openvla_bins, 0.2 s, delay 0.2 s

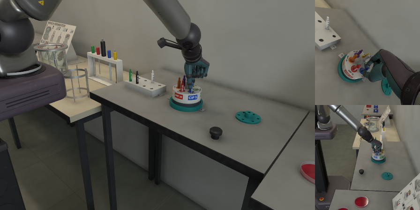R 130 -78 911, 0 88 48, 45 -43 79, 3, tips 15 33 124, 16 57 126, 7 45 64, -10 42 58, -22 41 52. Base. Camera 422, 2 -90 -43

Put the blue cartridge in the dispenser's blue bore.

128 109 119 128 128 128 30 128 129 128 128 130 127 128 126 132 128 128 131 128 128 130 128 128 128
